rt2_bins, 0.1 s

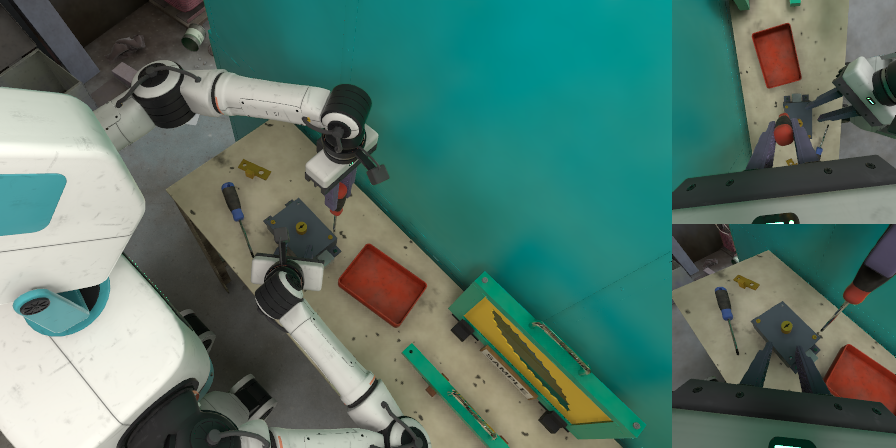R 402 -36 81, 48 38 -79, 61 -79 0, 42. L 498 -56 224, -1 0 -100, -100 -1 1, 28. Base. Camera 158 -332 1049, 33 26 -91, 69 -72 4

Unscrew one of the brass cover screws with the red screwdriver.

0 128 128 128 128 128 128 171 128 128 128 128 128 128 255 128 128 128
